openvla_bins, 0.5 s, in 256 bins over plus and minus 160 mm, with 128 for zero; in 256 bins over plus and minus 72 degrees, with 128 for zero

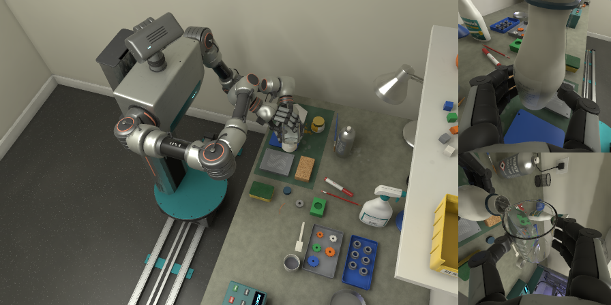R 233 -94 1543, 83 53 20, 39 -29 -87, 64, tips 0 -44 145, 23 35 147, 0 37 147, -23 35 147. L 260 -59 1706, 8 99 -13, -99 9 5, 59, tips 0 42 145, 23 -32 146, 0 -35 146, -23 -34 147. Base. Camera 1551, -9 -54 -84

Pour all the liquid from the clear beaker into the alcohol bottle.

128 127 127 125 128 128 100 128 128 128 128 128 128 128 128 128 128 128 128 128 128 128 128 128 128 89 128 128 128 128 128 128 128 128 128 128 128 128 128 128 128
